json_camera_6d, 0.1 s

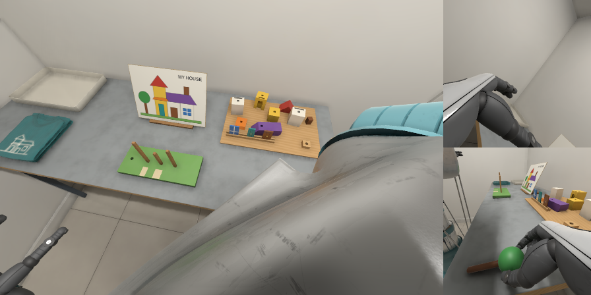R 430 169 616, -43 82 39, -76 -56 34, 26, tips 15 18 124, 15 75 125, 6 44 71. L -381 158 332, 15 -84 53, 96 26 14, 96, tips 15 12 123, 21 -106 124, 4 -106 125. Base. Head -38 58. Camera 642, 0 -53 -85
{"right": {"position": [0.430, 0.169, 0.616], "rotation": [-0.497, 0.152, -0.854, -0.756, -0.559, 0.341], "gripper": 0.026, "thumb": [0.015, 0.018, 0.124], "index": [0.015, 0.075, 0.125], "middle": [0.006, 0.044, 0.071]}, "left": {"position": [-0.381, 0.158, 0.332], "rotation": [0.250, -0.485, -0.838, 0.956, 0.259, 0.136], "gripper": 0.096, "thumb": [0.015, 0.012, 0.123], "index": [0.021, -0.106, 0.124], "middle": [0.004, -0.106, 0.125]}, "base": [0.000, 0.000, 0.000], "head": [-0.664, 1.013]}

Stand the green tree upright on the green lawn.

{"right": {"position": [0.430, 0.169, 0.615], "rotation": [-0.497, 0.152, -0.854, -0.756, -0.559, 0.341], "gripper": 0.012, "thumb": [0.016, 0.035, 0.121], "index": [0.017, 0.059, 0.123], "middle": [0.006, 0.044, 0.067]}, "left": {"position": [-0.381, 0.158, 0.332], "rotation": [0.250, -0.485, -0.838, 0.956, 0.259, 0.136], "gripper": 0.096, "thumb": [0.015, 0.012, 0.123], "index": [0.021, -0.106, 0.124], "middle": [0.004, -0.106, 0.125]}, "base": [0.000, 0.000, 0.000], "head": [-0.664, 1.013]}
